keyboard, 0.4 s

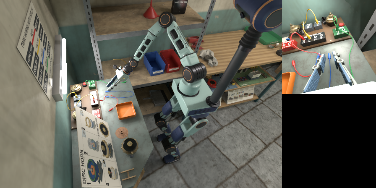R -211 963 884, -67 71 -21, -31 -1 95, 30. Base. Camera 1017, 3 76 65, 100 -4 0

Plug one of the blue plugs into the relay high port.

> a6 f9 s5 e4 x3
